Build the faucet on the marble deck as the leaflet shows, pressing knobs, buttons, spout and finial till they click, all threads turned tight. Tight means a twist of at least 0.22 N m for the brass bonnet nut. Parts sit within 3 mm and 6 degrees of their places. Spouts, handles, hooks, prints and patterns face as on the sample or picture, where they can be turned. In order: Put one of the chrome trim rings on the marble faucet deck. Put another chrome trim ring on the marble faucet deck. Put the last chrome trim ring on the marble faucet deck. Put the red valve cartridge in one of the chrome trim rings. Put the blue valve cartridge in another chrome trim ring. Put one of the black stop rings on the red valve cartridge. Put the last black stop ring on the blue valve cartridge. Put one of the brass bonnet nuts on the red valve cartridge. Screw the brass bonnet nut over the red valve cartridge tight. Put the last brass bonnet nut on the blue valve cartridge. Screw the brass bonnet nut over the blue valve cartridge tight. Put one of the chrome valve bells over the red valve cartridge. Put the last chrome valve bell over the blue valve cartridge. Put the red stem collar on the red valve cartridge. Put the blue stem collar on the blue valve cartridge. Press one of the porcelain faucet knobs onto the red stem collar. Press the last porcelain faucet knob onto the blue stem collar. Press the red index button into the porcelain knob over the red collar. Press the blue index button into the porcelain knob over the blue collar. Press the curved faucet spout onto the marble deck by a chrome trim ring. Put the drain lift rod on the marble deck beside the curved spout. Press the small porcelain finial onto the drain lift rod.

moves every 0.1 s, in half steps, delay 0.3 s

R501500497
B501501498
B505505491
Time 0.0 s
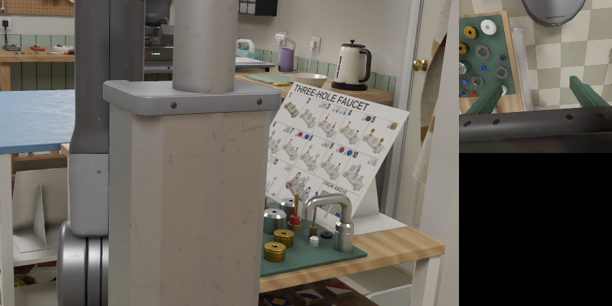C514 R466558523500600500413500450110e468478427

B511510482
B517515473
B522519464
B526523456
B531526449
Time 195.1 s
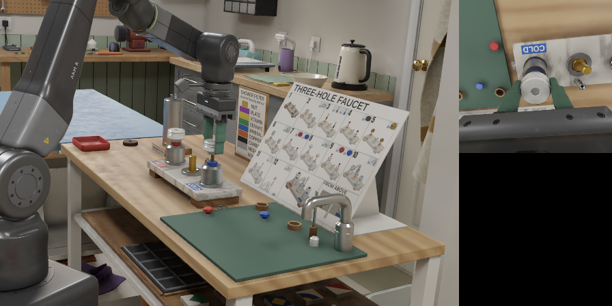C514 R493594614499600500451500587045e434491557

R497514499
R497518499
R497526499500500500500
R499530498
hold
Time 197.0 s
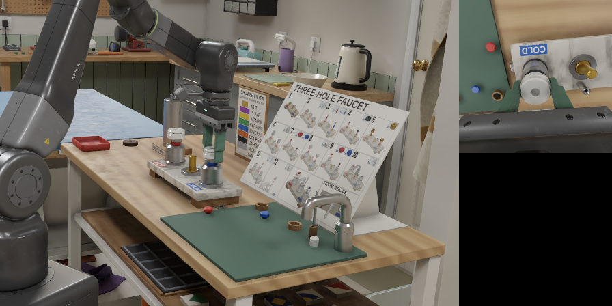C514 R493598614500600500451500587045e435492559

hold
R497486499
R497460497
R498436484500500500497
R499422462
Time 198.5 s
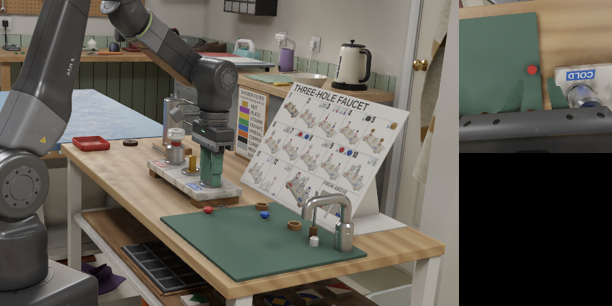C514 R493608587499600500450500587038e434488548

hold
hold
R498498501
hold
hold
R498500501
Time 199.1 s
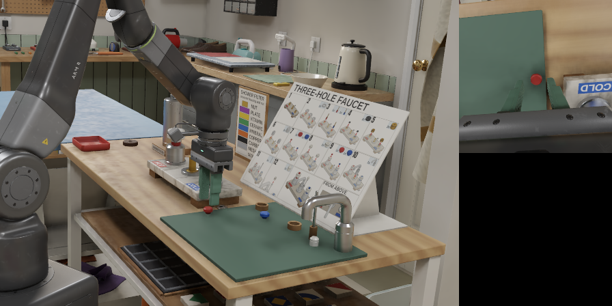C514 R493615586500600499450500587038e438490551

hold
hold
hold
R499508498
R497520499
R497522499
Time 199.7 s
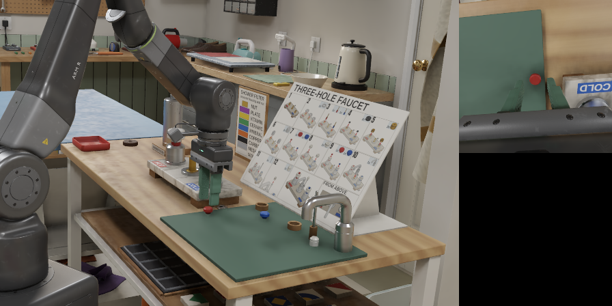C514 R493615586500600499450500587038e438490552

R497518499
R499510498
hold
hold
R497498499502500499462
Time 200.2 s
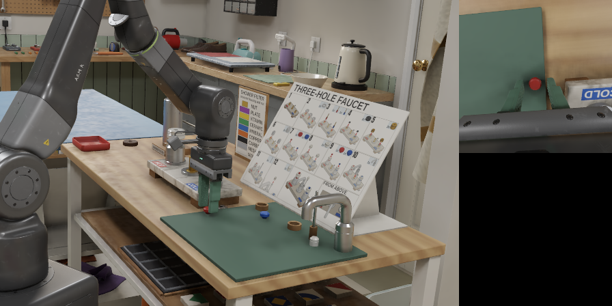C514 R492620586500600499450500587038e440492554

hold
hold
hold
hold
hold
R499496498
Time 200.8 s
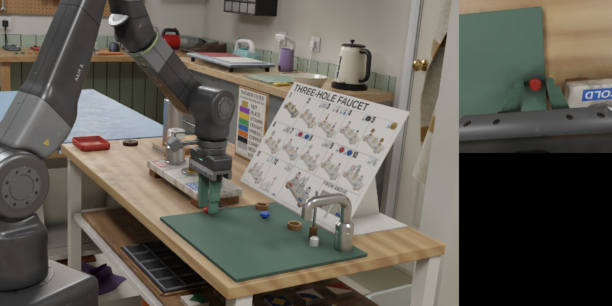C514 R492620586500600500450500587027e441492554

R499476498
R498452501
R496426506
R493408515
R488404530
R482410548
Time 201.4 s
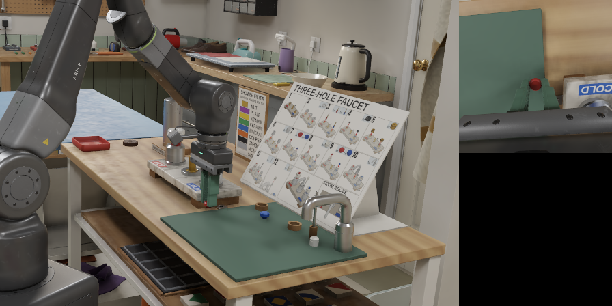C514 R493615586500600500450500587019e438490551

R475424565
R471436577
R470450586
R467462589
R465472594
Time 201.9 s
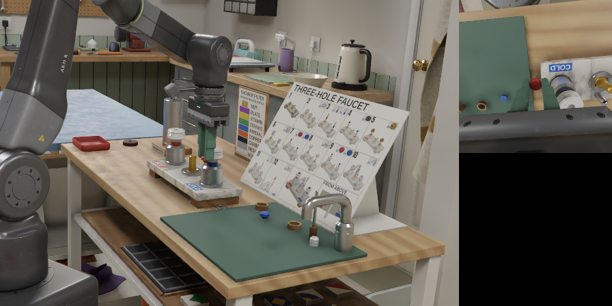C514 R489591597500600500450500587019e428485545

R464480597
R464488597
R466494596
R466500596
R466508596
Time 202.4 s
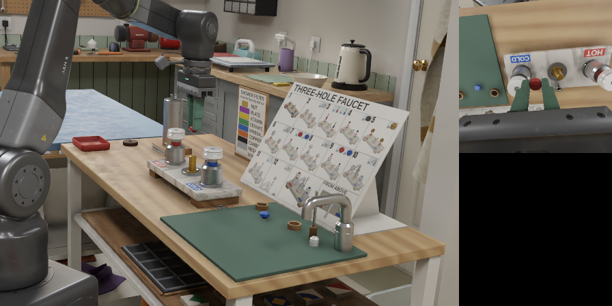C514 R480581622500600500450500587019e426488555

R464516593
R468524585
R476528562
R487528535
R494516513
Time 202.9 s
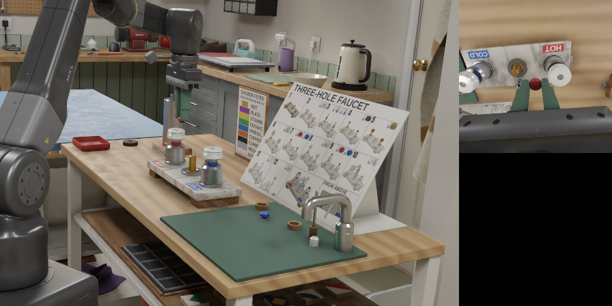C514 R471583649500600500450500587019e426497573

R499504503
hold
hold
hold
hold
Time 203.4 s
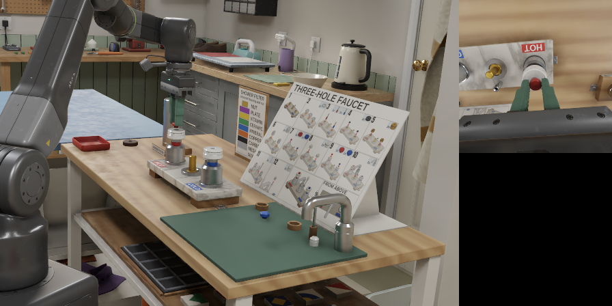C514 R467588658500600500450500587019e425503580

R502498495
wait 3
R499502498
R499504498
R499510498
R499516496
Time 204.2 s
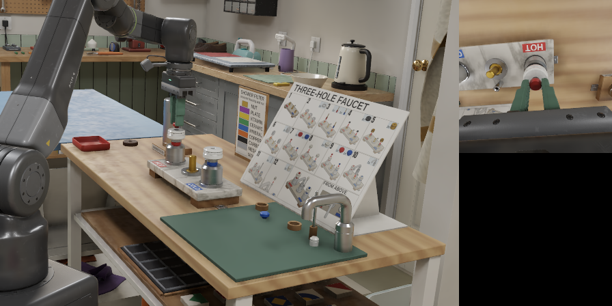C514 R468588658500600500450500587019e426503580

R499518498
R499518498
R499526498
R499532498
hold
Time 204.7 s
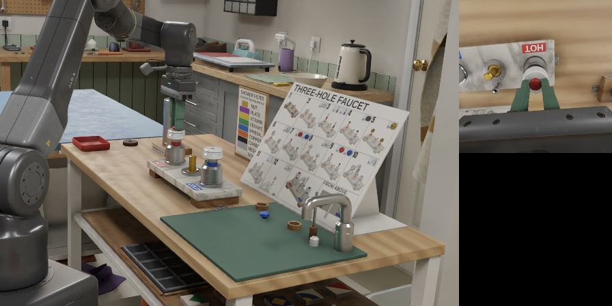C514 R468591658500600500450500587019e426503581

hold
R499516498
R499504498
R499502498
hold
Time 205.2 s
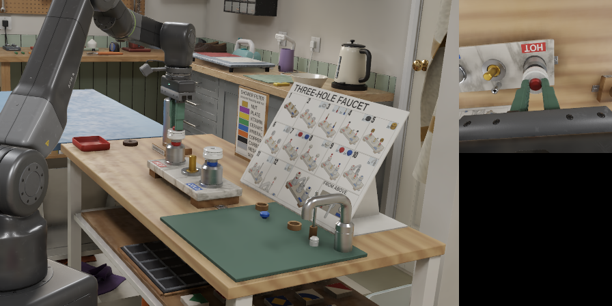C514 R468591658501600501450499587019e426503581

hold
R499498496
R499496498
hold
hold
R499496498500500500515
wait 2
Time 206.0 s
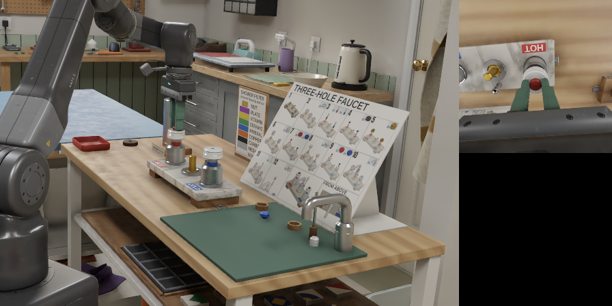C514 R468591658500600500450500587019e426503581

hold
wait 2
R502488493
R507470489
R521458471
R542462446
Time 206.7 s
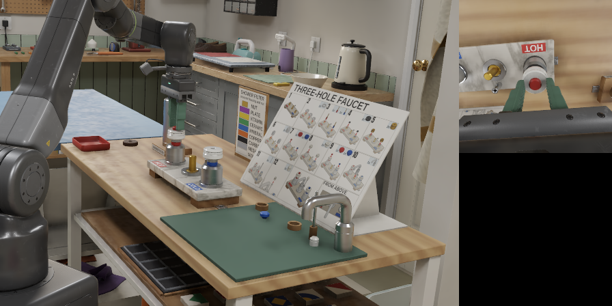C514 R468591658500600500450500587034e426503581

R555472426
R561484417
R563494417500500500503
R563500417
R561506417
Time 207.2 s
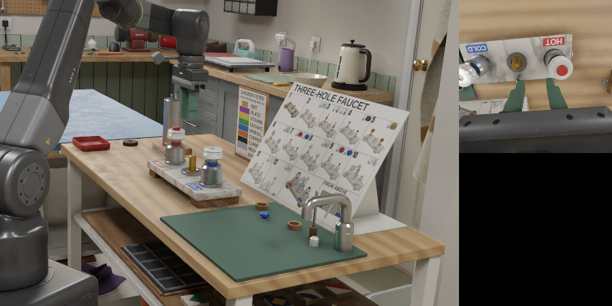C514 R477582645500600500450500587034e428498572

R561510417
R561514417
R561520417
R560524420
R560526420
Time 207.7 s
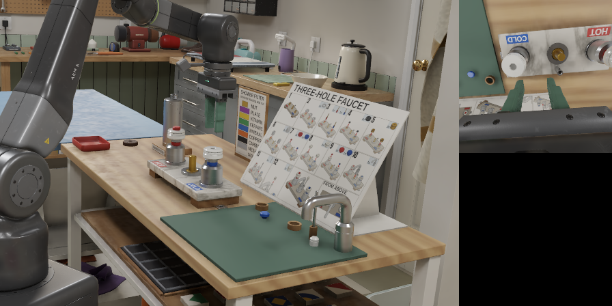C514 R494583623500600501450499587037e434493561

R558532421
R557538423
R553544426
R550552430
R545564438
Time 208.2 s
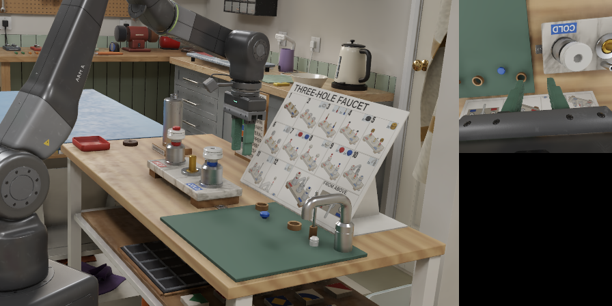C514 R511591601500600501450499587037e441492554

R537574450
R523570464
R512554481
R502532493
R497514499
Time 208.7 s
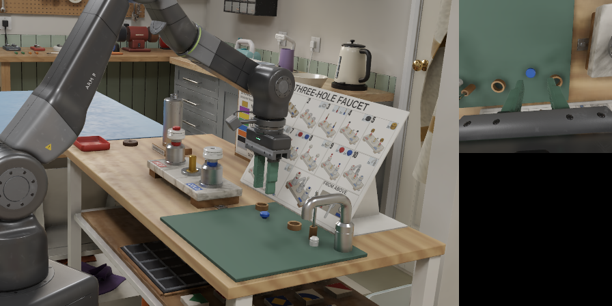C514 R523609585499600500450499587037e453497552

hold
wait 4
R496498501
hold
hold
hold
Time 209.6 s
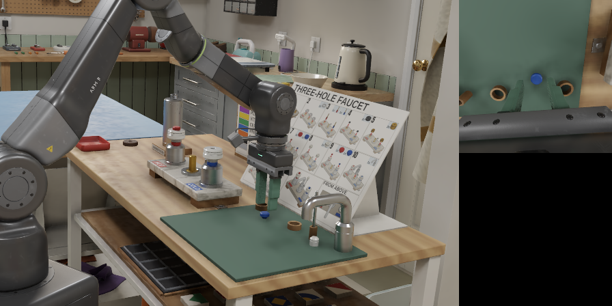C514 R524615583500600500450500587037e457500554

R498508501
R496520501
R496524500
R497518499
R497508499
R497502499
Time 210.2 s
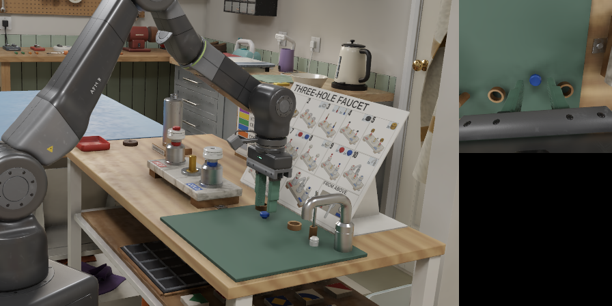C514 R524617584500600500450500587037e458501555

hold
R497498499500500500463
hold
hold
hold
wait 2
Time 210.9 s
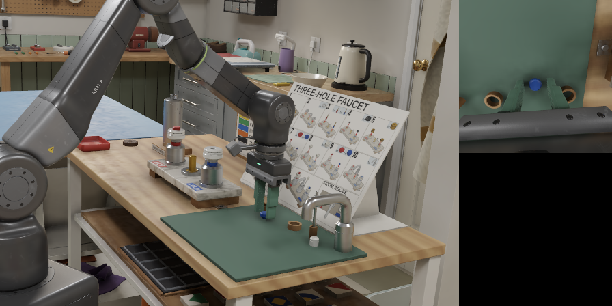C514 R524620584500600500450500587037e459502555

R498496501
R495480504
R490460508
R477440519
R463430531
R453428541
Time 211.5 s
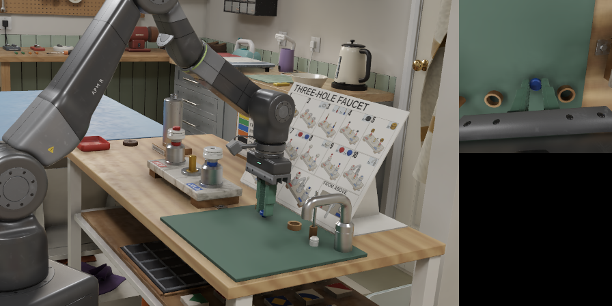C514 R524619584500600500450500587019e458501555

R449430547
R448434549
R446438550
R443442553
R439446555
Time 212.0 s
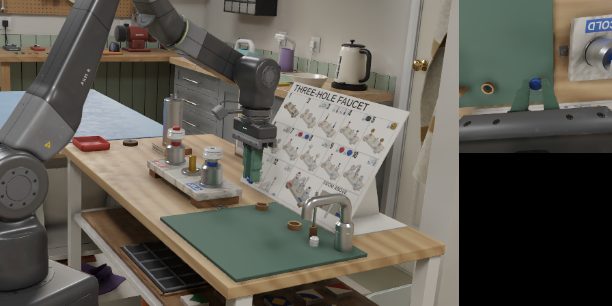C514 R514601593500600500450500587019e446494553

R438460556
R441474554
R459498539
R477518519
R491518505
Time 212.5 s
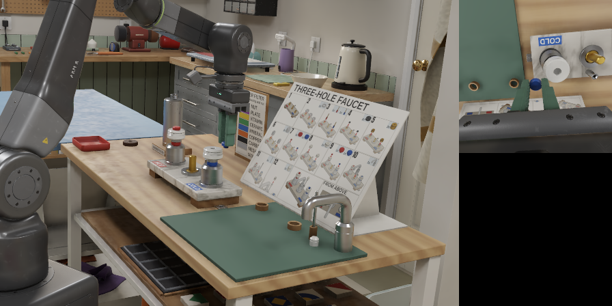C514 R499586608500600500450500587019e435490553

R497506499500500500500
hold
hold
hold
hold
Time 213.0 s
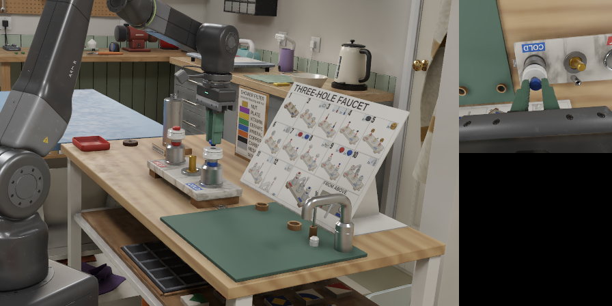C514 R493588614500600500450500587019e433490556

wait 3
R499502498
R499506496
R499512496
R499516498
R499518498
R499518498
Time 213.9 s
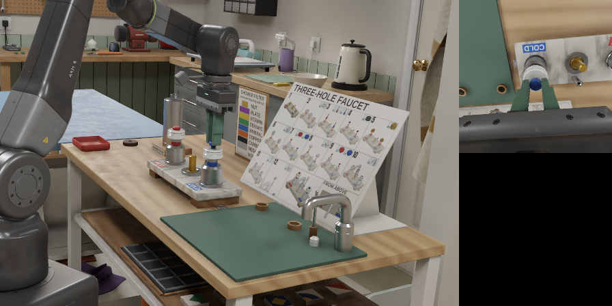C514 R493589614500600500450500587019e433490556

R499524498
R499530498
R499530498
R499528498
R499514498
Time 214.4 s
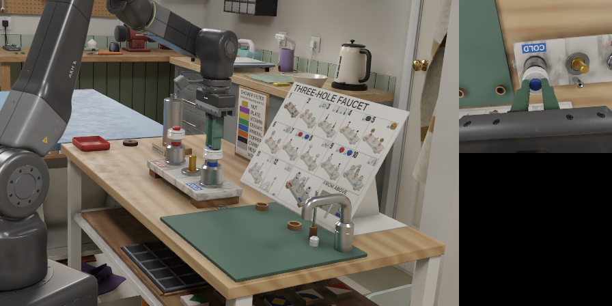C514 R493591614501600501450500587019e434491557

R499502498
R499498498
hold
hold
hold
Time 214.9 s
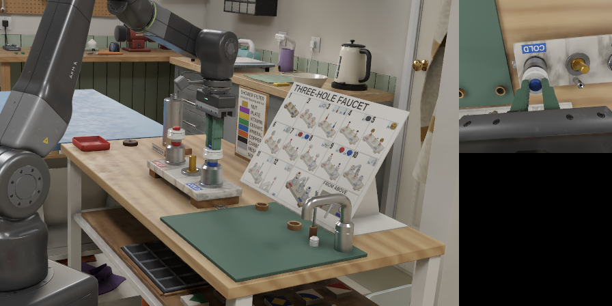C514 R493592614500600500450500587020e434491557

R499496498
hold
hold
R499496498500500500515
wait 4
R499500498
R502488495
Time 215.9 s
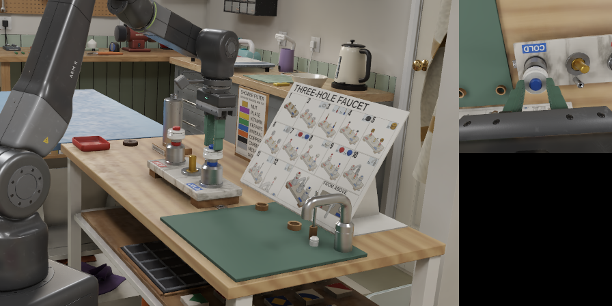C514 R493591614500600500450500587035e433491556

R507468491
R522456474
R546458451
R565466433
R572476426
R574484423500500500503
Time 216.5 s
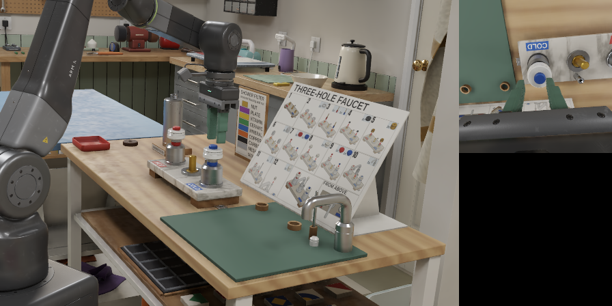C514 R495586611500600500450500587035e433489554

R574490423
R572494424
R572496424
R572500424
R574500423
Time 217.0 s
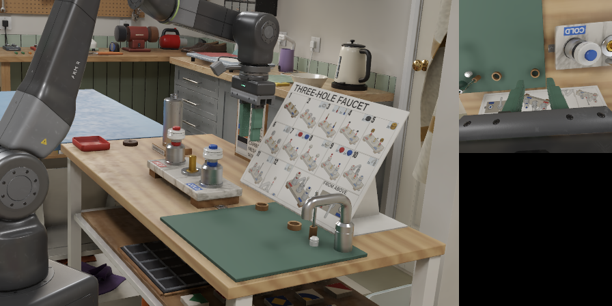C514 R515580592499600500450499587038e441489547

R574502423
R572506426
R571508426
R572510424
R571516426
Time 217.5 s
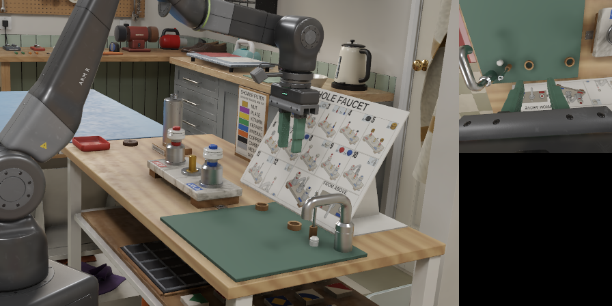C514 R535580571499600500450499587038e452493542

R568522430
R555524441
R536526459
R518520478
R505508492
